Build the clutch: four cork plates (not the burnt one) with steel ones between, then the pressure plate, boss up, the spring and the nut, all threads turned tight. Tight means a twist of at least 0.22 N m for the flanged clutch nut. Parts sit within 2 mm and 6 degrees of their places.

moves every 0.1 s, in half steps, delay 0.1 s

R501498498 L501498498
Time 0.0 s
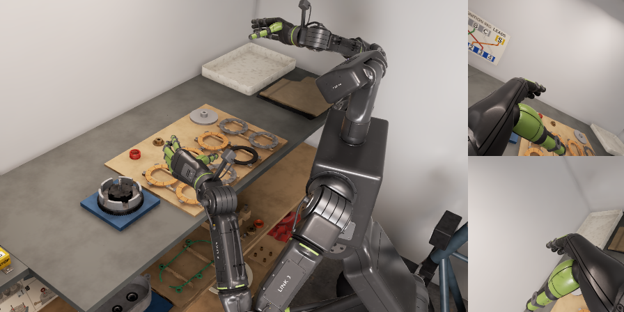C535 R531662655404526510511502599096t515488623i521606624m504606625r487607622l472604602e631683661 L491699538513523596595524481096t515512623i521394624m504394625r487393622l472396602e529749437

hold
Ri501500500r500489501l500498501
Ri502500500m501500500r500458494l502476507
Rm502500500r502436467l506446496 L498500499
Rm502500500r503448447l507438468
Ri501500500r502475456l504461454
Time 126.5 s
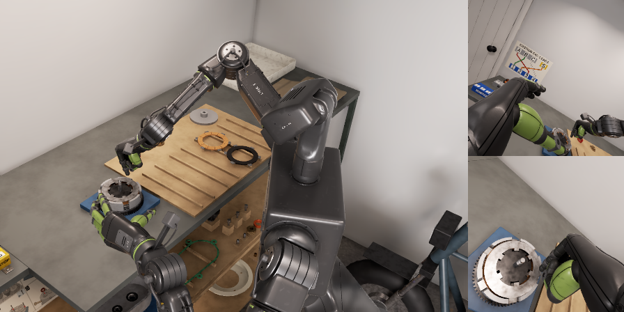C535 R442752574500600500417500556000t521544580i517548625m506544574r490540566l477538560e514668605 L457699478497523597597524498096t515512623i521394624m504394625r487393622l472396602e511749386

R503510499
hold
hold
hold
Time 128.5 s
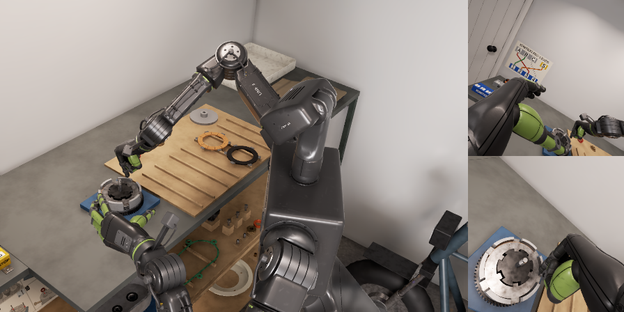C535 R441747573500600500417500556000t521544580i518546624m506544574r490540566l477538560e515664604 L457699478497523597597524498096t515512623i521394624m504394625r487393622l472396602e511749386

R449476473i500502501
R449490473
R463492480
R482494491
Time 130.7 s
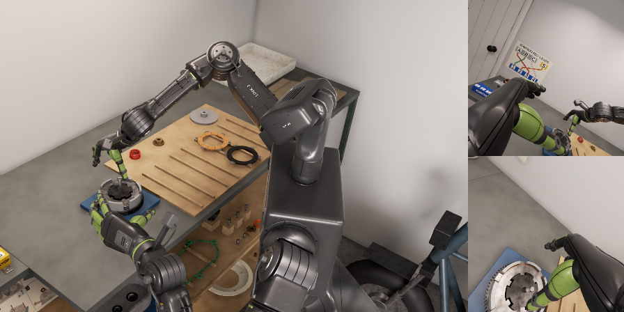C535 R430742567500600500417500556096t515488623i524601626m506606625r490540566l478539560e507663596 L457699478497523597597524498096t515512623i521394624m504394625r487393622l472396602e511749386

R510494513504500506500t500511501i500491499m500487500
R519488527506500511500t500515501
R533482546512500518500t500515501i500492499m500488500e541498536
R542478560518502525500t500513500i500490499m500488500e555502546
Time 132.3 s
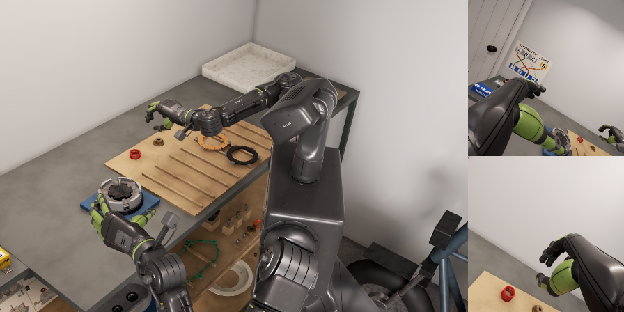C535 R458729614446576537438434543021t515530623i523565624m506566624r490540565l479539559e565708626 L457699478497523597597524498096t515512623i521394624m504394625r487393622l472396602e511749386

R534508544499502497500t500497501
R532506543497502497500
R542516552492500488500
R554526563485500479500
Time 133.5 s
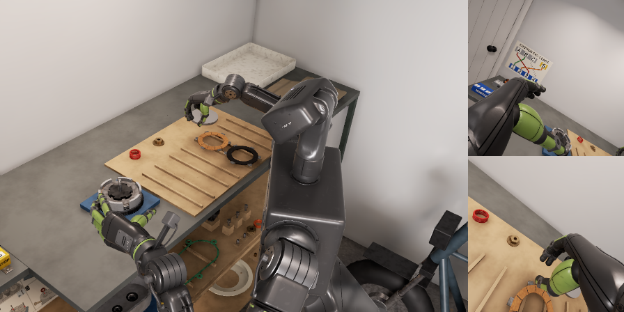C535 R491749653491599505419490558026t515527625i523567625m506567626r490540566l479539560e586724618 L457699478497523597597524498096t515512623i521394624m504394625r487393622l472396602e512749386

R534546540493500486500
R521536524
R509522510
hold
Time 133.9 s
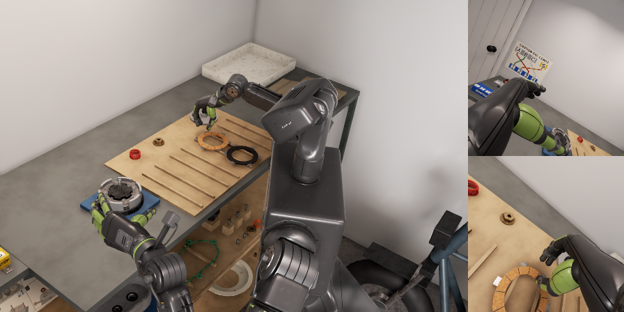C535 R496757659497600502419497558026t515527625i523567625m506567626r490540566l479539560e587724617 L457699478497524597597524498096t515512623i521394624m504394625r487393622l472396602e511749386

R500498500
hold
R501498498
R499506497
R499516497
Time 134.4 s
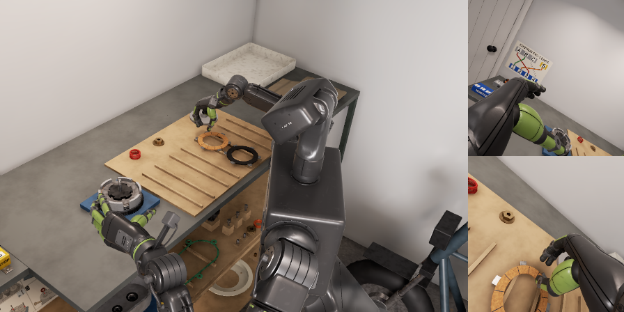C535 R496757659497600502419496558026t515527625i523567625m506567626r490540566l479539560e587724617 L457699478497524597597524498096t515512623i521394624m504394625r487393622l472396602e511749386

R499526497
R500534496
R498532495
R500526496499500497500
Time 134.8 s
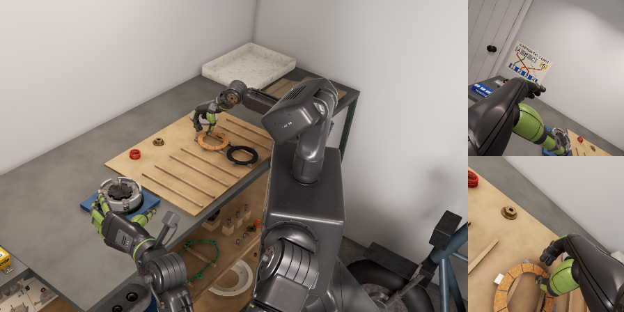C535 R496764659497600502419497559026t515527625i523567625m506567626r490540566l479539560e588726616 L457699478497524597597524498096t515512623i521394624m504394625r487393622l472396602e511749386

R499514497
hold
hold
hold
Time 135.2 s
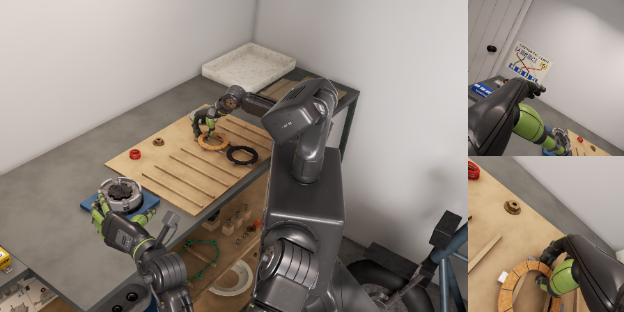C535 R496767659498600501419498558026t515527625i523567625m506567626r490540566l479539560e587726616 L457699478497524597597524498096t515512623i521394624m504394625r487393622l472396602e511749386

hold
hold
R498496495
hold
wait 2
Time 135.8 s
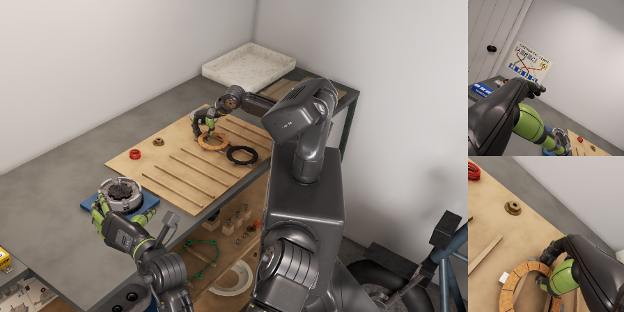C535 R496767659498600501419498558026t515527625i523567625m506567626r490540566l479539560e587726617 L457699478497524597597524498096t515512623i521394624m504394625r487393622l472396602e511749386

Rt500506500i500496500m500494499
hold
Rt500506500m500494500
Rt500505500i500496500m500495500
R501498498t500505500i500496500m500495500
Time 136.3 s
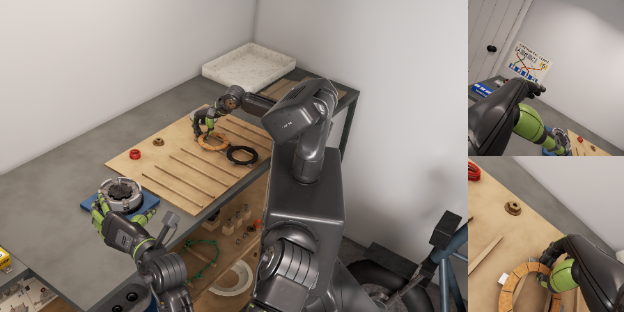C535 R496767659498600501419498558014t515533625i523563625m506561626r490540566l479539560e587726617 L457699478497524597597524498096t515512623i521394624m504394625r487393622l472396602e511749386

Rt500500499m500500499
Rt500499499i500496500m500500499
Ri500496500
Ri500495500
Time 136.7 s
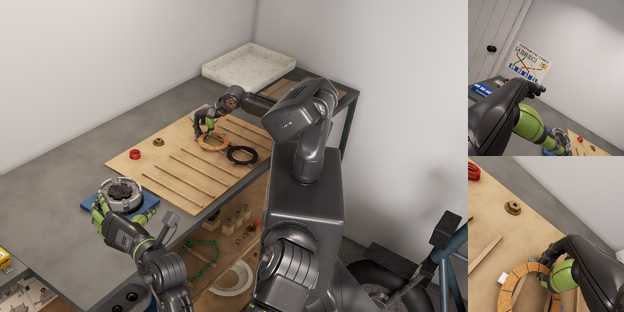C535 R496767659498600501419498558013t515532624i524559625m506561625r490540566l479539560e587726616 L457699478497524597597524498096t515512623i521394624m504394625r487393622l472396602e511749386

Rt500506498i500499499m500498499
Rt501514496i499497498m500495498r500500497l500500497
Rt502520494i499495497m499492497l501500497
Rt502517495i498493497r500500497
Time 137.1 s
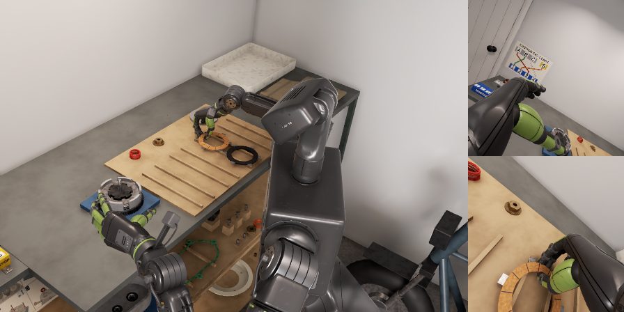C535 R496767659498600501419498558009t515535623i524559625m506560625r490540564l479539557e587726616 L457699478497524597597524498096t515512623i521394624m504394625r487393622l472396602e511749386

Rt502515495i498492497r500500497l501501498
Ri498491497r500500497l501500498
Rl500500498
Rr500500497l500500498
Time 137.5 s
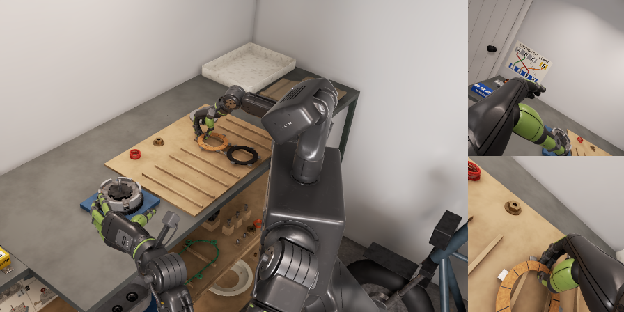C535 R496767659498600501419498558009t515535624i523559625m506559625r490540560l479540554e587726616 L457699478497524597597524498096t515512623i521394624m504394625r487393622l472396602e511749386

hold
Rr500501497l500501498
R499492497
R499480497
R499466497t501514495r500501498l500501498
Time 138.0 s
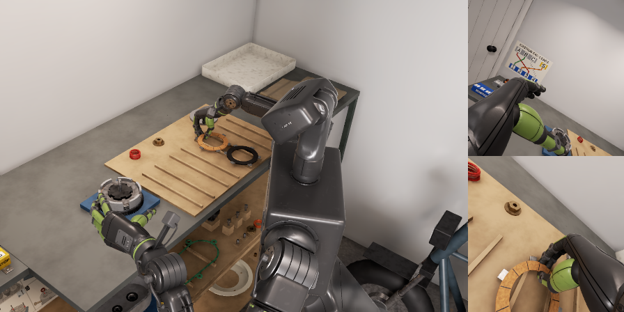C535 R496765659498600501419498559009t515535624i523559625m506559625r490541558l479541553e587726617 L457699478497524597597524498096t515512623i521394624m504394625r487393622l472396602e511749386

R498462499
R500468500
R501482498r499502499e501492503
Re502494501
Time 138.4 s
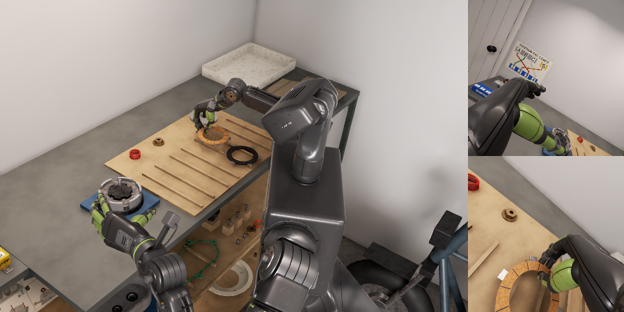C535 R496759659498600501419497558009t515535624i523559625m506559625r490542556l478542551e587724617 L457699478497524597597524498096t515512623i521394624m504394625r487393622l472396602e511749386

hold
hold
R498482495
R492462488502500501500
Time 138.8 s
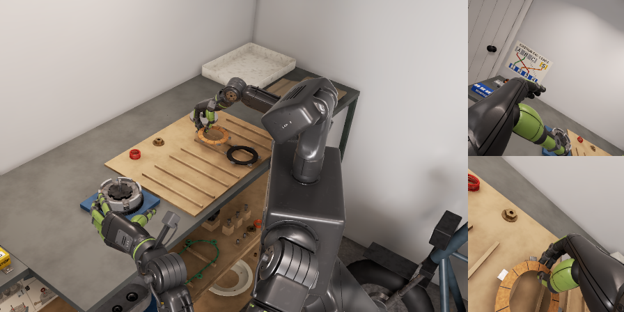C535 R496758658498600501419498559009t515535624i523559625m506559625r490543556l478542551e587724617 L457699478497524597597524498096t515512623i521394624m504394625r487393622l472396602e512749386

R479440476504500506500
R469426464509500510500
R460430449514500519500
R451442441518500525500e500502500
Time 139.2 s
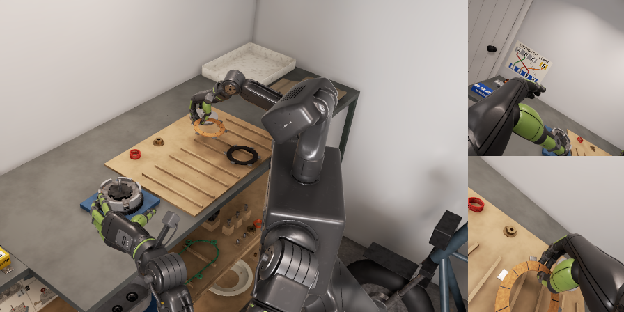C535 R489745651489599508420487558009t515535624i523559625m506559625r490543556l478542551e585724618 L457699478497523597597524498096t515512623i521394624m504394625r487393622l472396602e512749386

R448452438521500528500e500502500
R446456437520500530500
R446458437520498530500
R446460437522498531500
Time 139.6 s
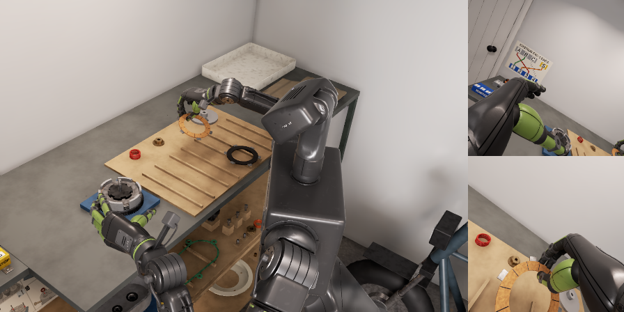C535 R477735639468592523425461554009t515535624i523559625m506559625r490543556l478542551e583724619 L457699478497524597597524498096t515512623i521394624m504394625r487393622l472396602e512749386

R447460435522500531500t500515495m500493497
R447460435520500530500
R440464430518498525500e447450528
R436470424514498519500
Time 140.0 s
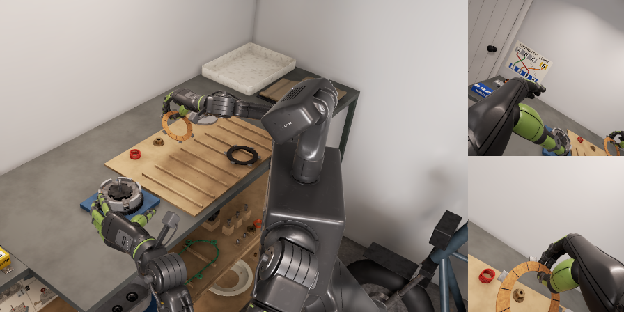C535 R464726625450579536436439546009t514535624i523559625m506559625r490543556l478542551e575719623 L457699478497524597597524498096t515512623i521394624m504394625r487393622l472396602e512749386

R440480426
R447490433500500500500e402346518
R450498432491500490500e389346491
R449510425485500479500e383368474
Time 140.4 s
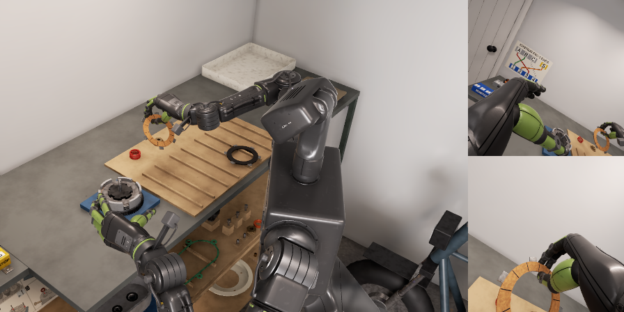C535 R452725609449578536436438545009t514535624i523558625m506559625r490543556l478542551e554688626 L457699478497524597597524498096t515512623i521394624m504394625r487393622l472396602e511749386

R449514425481500473500
R450518428480500470500
R454518432478500469500
R456518432478498469500
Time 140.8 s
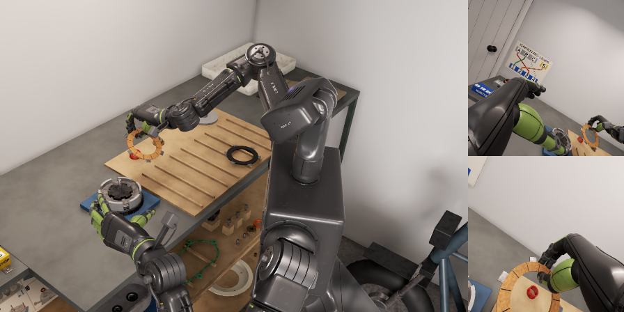C535 R442730593468592524425460553009t514535624i523558625m506559625r490543556l478542551e531669616 L457700478497523597597523498096t515512623i521394624m504394625r487393622l472396602e512749386

R456520432478498469500
R456520434480500470500
R457524435481500473500e430500454
R458532438482500475500e431514457
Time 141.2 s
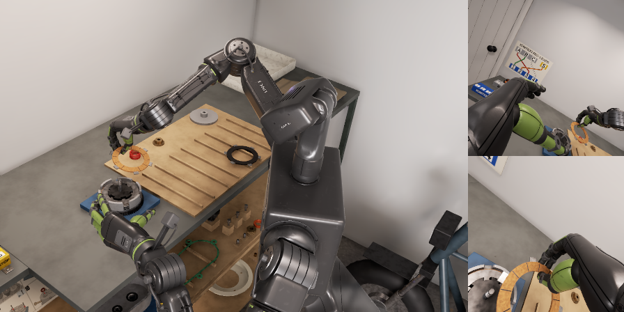C535 R432735578490599509418486556009t514535624i523558625m506559625r490543556l478542551e515665605 L457699478496523597597524498096t515512623i521394624m504394625r487393622l472396602e512749386

R468536452487500484500e443516464
R479532468494498493500
R492524484
hold
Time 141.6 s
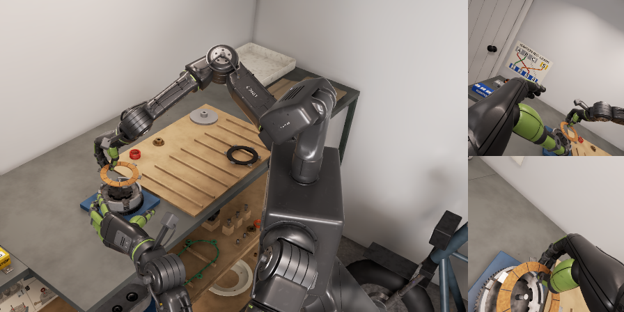C535 R427743569498600503417497556009t514535624i523558625m506559625r490543556l478542551e506668599 L457700478497523597597523498096t515512623i521394624m504394625r487393622l472396602e512749386

R502500501
hold
hold
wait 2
R503496503
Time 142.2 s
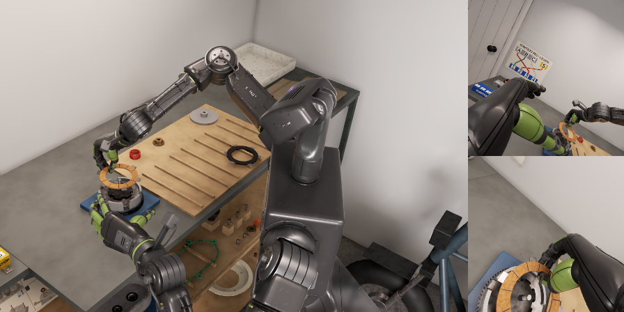C535 R427743569498600503417496556009t514535624i523558625m506559625r490543556l478542551e506668599 L457700478497523597597524498096t515512623i521394624m504394625r487393622l472396602e512749386

hold
R504498502
hold
hold
R503510499498500499500
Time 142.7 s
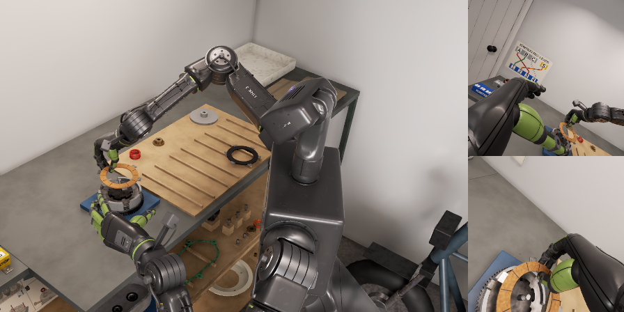C535 R427743570498600503417496556009t514535624i523558625m506559625r490543556l478542551e506668599 L457699478497523597597524498096t515512623i521394624m504394625r487393622l472396602e512749386

R502524496499498497500
R502534496499496497500
R502540496499496497500
R502536496499496497500
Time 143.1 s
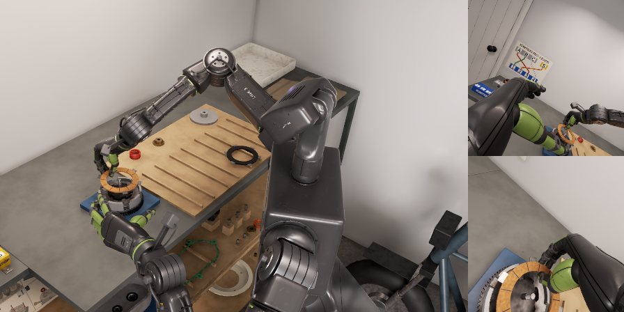C535 R427749569499600502416498555009t514535624i523558625m506559625r490543556l478542551e504671599 L457699478497523597597524498096t515512623i521394624m504394625r487393622l472396602e512749386

R502528496
R503514499498498499500
hold
hold
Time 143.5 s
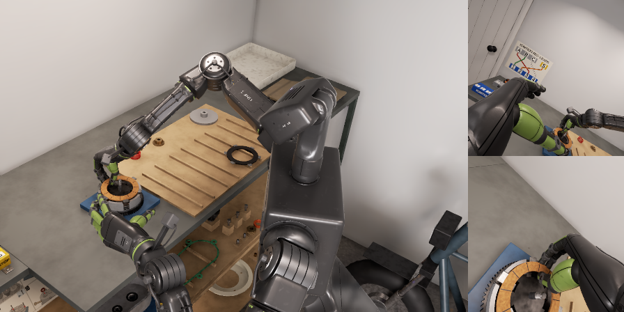C535 R427754569500600501415500553009t514535624i523558625m506559625r490543556l478542551e503673599 L457699478497523597597524498096t515512623i521394624m504394625r487393622l472396602e512749386

R503498499
Rt502515495i499493498m500492496
hold
Rt501508498i500496499m500496498
